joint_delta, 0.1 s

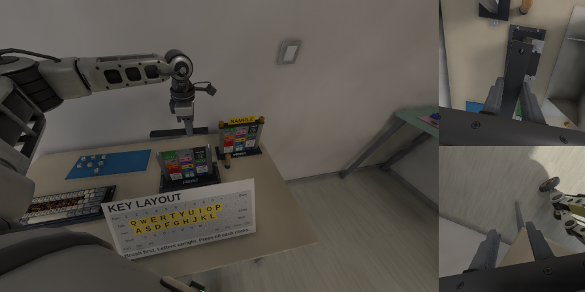R joints 109 94 -101 127 -86 97 -36, 300 -379 260, 0 0 -100, -94 35 0, 44. L joints 94 52 -94 97 -88 88 -20, 467 258 230, 1 0 -100, -91 -42 -1, 25. Torso joints 480. Base. Head 19 45. Camera 117 27 555, 67 23 -71, 33 -94 0

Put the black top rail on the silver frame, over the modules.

L493514501610495496630475 B500500500
